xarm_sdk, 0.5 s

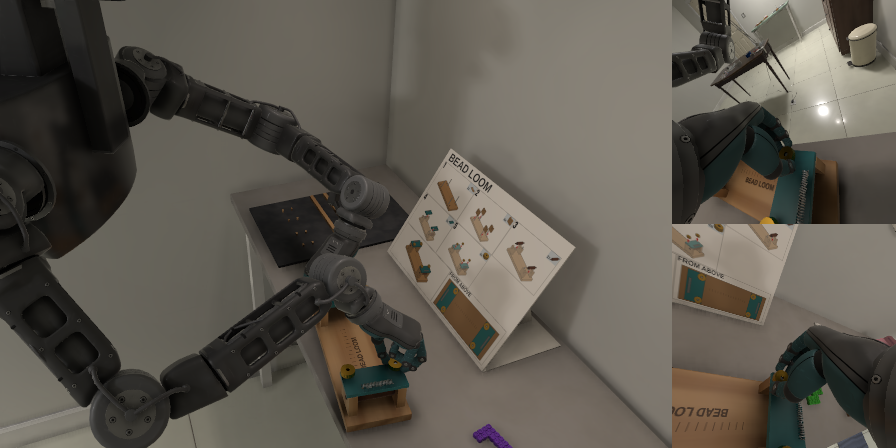R 600 -78 94, 0 0 -100, 100 1 0, 17, tips 20 29 124, 24 61 125, 5 62 125, -10 43 55. L 443 76 95, -1 1 -100, 57 82 0, 19, tips 15 -28 124, 24 -62 125, 6 -63 125, -10 -43 56. Base. Camera 586 -791 866, -11 82 -56, 99 14 0
right.set_servo_cartesian([599.9, -77.9, 94.4, 179.8, -0.2, 90.6])
right.set_gripper_position(154)
right.move_thumb(20.4, 29.0, 124.4)
right.move_index(23.5, 61.0, 125.4)
right.move_middle(5.5, 61.8, 124.7)
right.move_ring(-10.2, 43.2, 55.2)
left.set_servo_cartesian([442.8, 75.6, 95.4, 179.8, -0.5, 145.5])
left.set_gripper_position(168)
left.move_thumb(14.9, -28.3, 124.4)
left.move_index(23.7, -62.0, 125.0)
left.move_middle(6.0, -62.6, 125.2)
left.move_ring(-10.2, -43.2, 55.7)
base.move(0.0, 0.0, 0.0)

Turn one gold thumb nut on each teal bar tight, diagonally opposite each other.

right.set_servo_cartesian([600.2, -78.4, 94.7, 179.8, -0.1, 90.6])
right.set_gripper_position(244)
right.move_thumb(19.7, 22.4, 124.8)
right.move_index(23.3, 66.8, 125.9)
right.move_middle(5.8, 67.8, 125.2)
right.move_ring(-10.2, 42.8, 55.6)
left.set_servo_cartesian([442.9, 75.9, 95.4, 179.8, -0.5, 145.5])
left.set_gripper_position(31)
left.move_thumb(16.0, -38.7, 122.1)
left.move_index(22.8, -57.8, 123.8)
left.move_middle(5.9, -56.5, 123.0)
left.move_ring(-10.2, -43.2, 55.8)
